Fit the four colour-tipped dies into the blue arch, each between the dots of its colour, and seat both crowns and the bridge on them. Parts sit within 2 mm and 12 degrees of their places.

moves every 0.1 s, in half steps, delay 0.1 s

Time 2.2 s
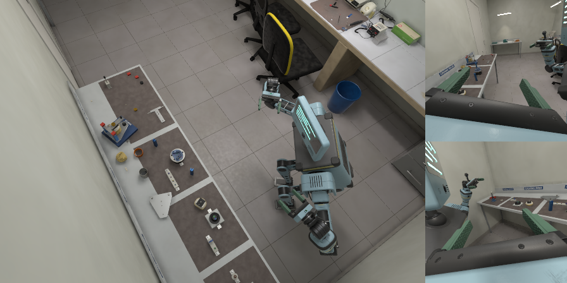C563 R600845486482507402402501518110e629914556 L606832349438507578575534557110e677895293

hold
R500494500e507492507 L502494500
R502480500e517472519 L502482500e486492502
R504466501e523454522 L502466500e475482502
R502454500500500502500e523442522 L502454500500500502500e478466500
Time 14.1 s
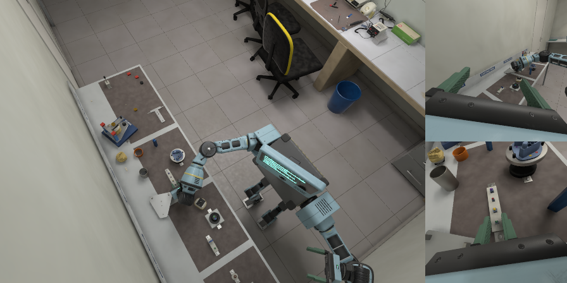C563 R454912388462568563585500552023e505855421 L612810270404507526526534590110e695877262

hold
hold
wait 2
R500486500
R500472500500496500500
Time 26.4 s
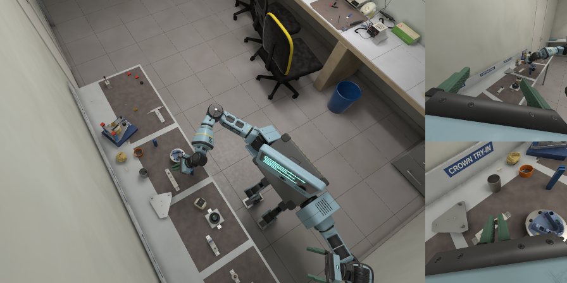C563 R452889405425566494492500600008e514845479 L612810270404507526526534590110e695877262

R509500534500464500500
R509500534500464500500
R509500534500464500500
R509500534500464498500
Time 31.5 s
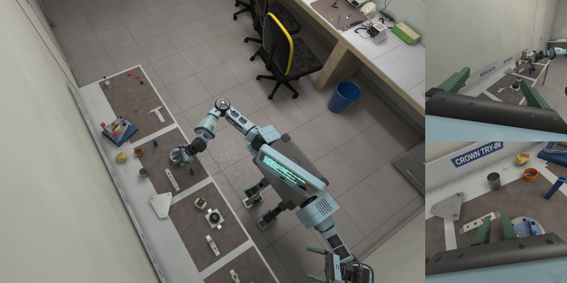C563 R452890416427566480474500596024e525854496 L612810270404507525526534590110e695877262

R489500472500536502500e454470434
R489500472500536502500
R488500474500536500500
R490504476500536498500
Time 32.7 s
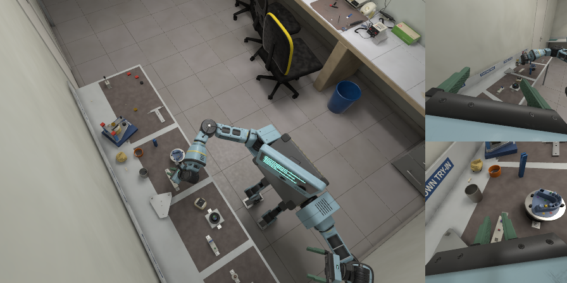C563 R446894401437566541555500583024e504847451 L612810270404507525526534590110e695877262

R500530498500536500500
R502530500500536500500
R502524502500532502500
R502522502500526500500
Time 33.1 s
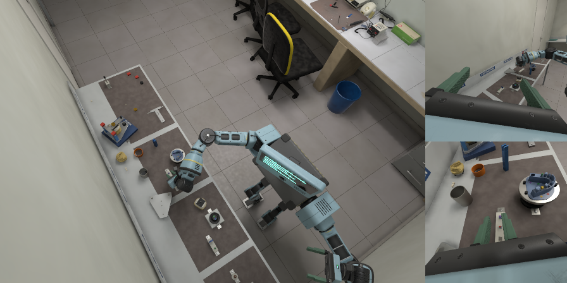C563 R446900401451566558576500565024e503851438 L612810270404507525526534590110e695877262

R502522500500518500500
R500522500500510500500
R500524500500504500500
R500526500
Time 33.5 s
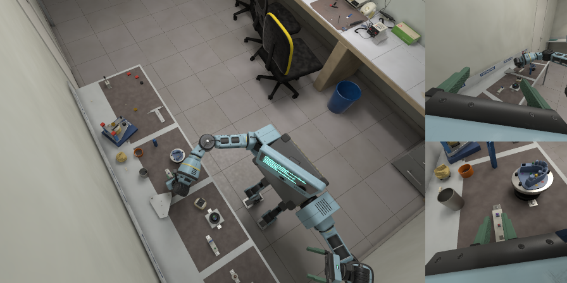C563 R446905401461566564585500552024e503855432 L612810270404507525526534590110e695877262

R500518500
hold
hold
hold
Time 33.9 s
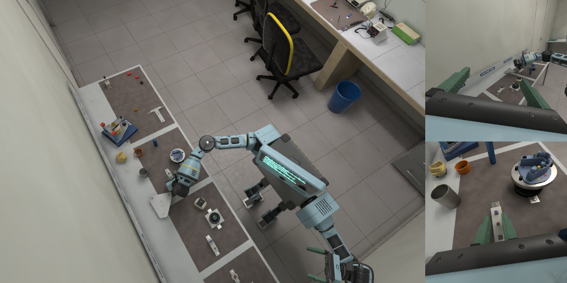C563 R446909401461566564585500552024e503857432 L612810270404507525526534590110e695877262

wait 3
R500506500
R502514500
R502516500
R500512502
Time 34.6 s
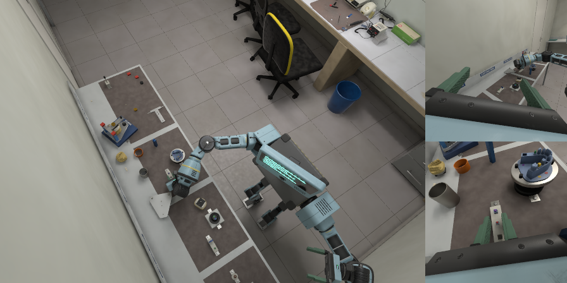C563 R446911401461566564585500552024e503857432 L612810270404507525526534590110e695877262

hold
R500502500
R500500500500500500476
hold
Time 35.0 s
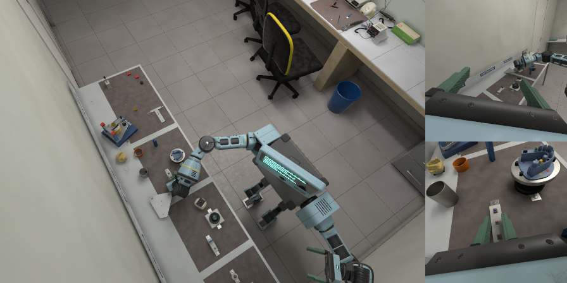C563 R446912401461566564585500552024e503858432 L612810270404507525526534590110e695877262

R500500500
hold
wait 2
R500488500
R500474500500496500500
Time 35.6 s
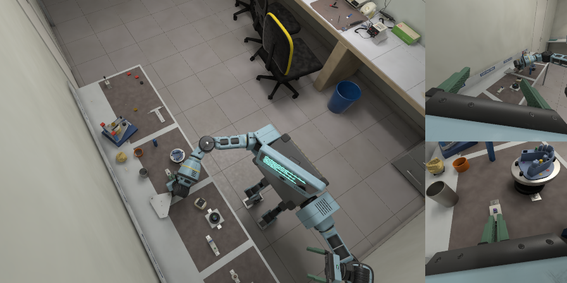C563 R446912401461566564585500552005e503858432 L612810270404507525526534590110e695877262

R500468500500486500500
R498470500500476500500
R498466500500470500500
R498460498500466500500
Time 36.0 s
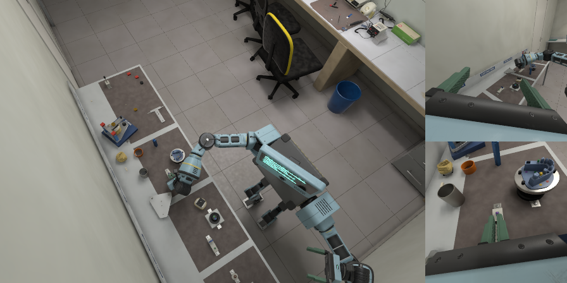C563 R446906401454566560579500561005e503854436 L612810270404507526526534590110e695877262

R498458498500464500500
R498458500500462498500
R500460502500462500500e509470552
R501464504500464500500
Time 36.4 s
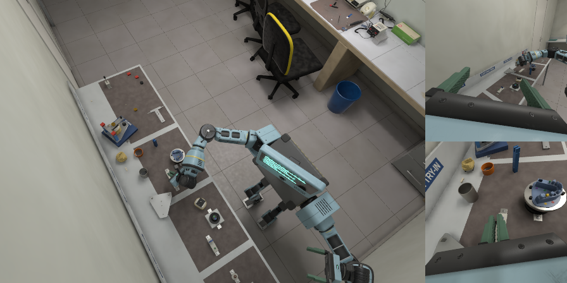C563 R446897401440566545559500580005e504849447 L612810270404507526526534590110e695877262

R502466511500464500500
R506470515500464500500
R507476517500462500500
R507482519500462498500
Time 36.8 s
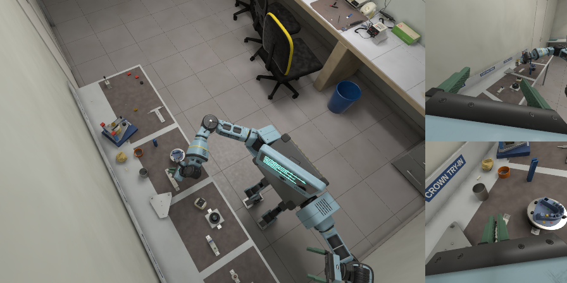C563 R446889403429565526535500594005e507845461 L612810270404507526526534590110e695877262

R509486522500464498500
R510490524500464500500
R511494528500464500500
R515496533500462500500
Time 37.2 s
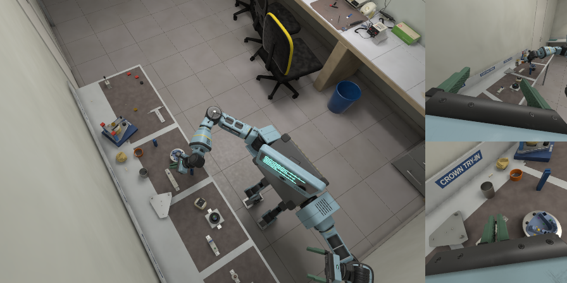C563 R448886407425566505506500600005e513847478 L612810270404507526526534590110e695877262

R516500535500462500500
R516500537500464500500
R516500537500464500500
R516500535500462498500
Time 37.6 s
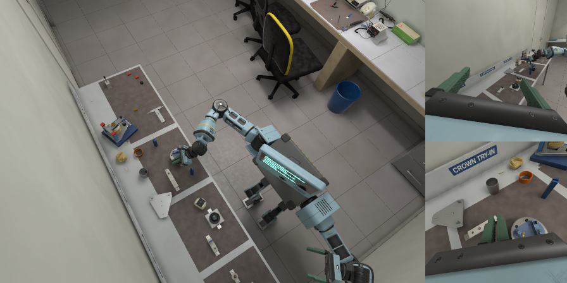C563 R452885415426565484478500598005e524853494 L612810270404507526526534590110e695877262

R516500535500462498500
R516502535500462500500
R513502531500462500500
R512504526500464498500
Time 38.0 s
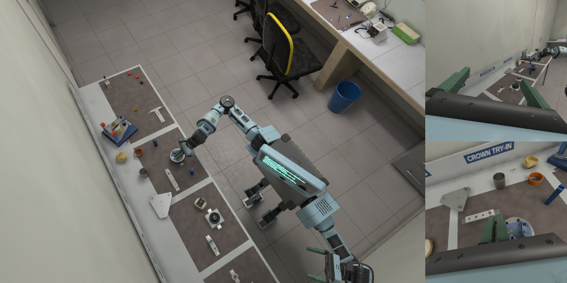C563 R456885423434565463451500587005e536859506 L612810270404507526526534590110e695877262

R515506529502464498500
R515508533502466500500
R512514524500470500500
R506522511500476500500e510512504
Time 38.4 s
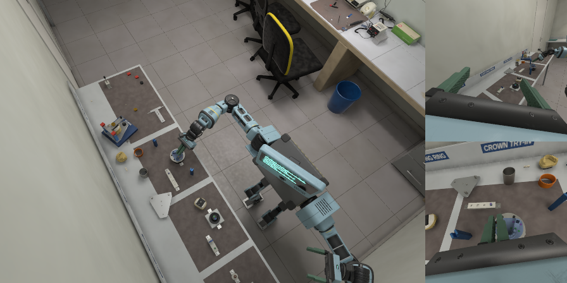C563 R459886429447566447430500571005e543862511 L612810270404507526526534590110e695877262

R502528502500486500500
R500528500
R502520500
hold
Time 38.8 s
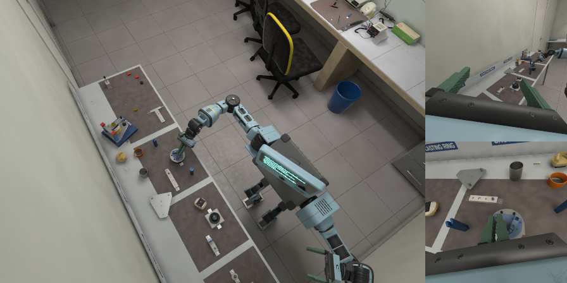C563 R459892431453565441422500562005e545864511 L612810270404507526526534590110e695877262

hold
hold
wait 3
R500508500
R500516502
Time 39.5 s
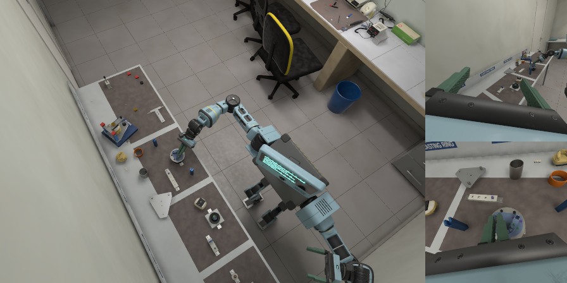C563 R460893431453565441422500563005e545864512 L612810270404507525526534590110e695877262

R500516502
R500512500
R500510500
R500510500
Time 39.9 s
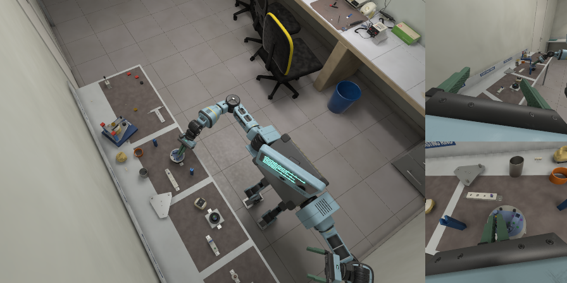C563 R460896431453565441422500563005e545864512 L612810270404507526526534590110e695877262

hold
R500502500
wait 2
R500500500500498500518
hold
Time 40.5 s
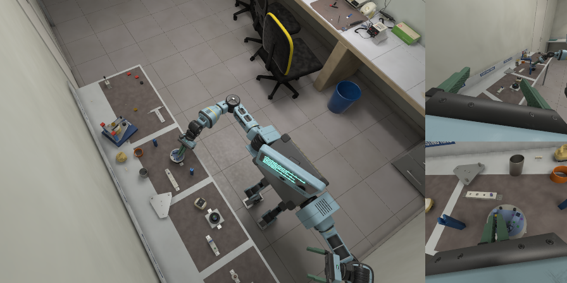C563 R460897431453565441422500563005e545864512 L612810270404507525526534590110e695877262

hold
hold
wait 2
R500486500500502500500
R500472500500504500500
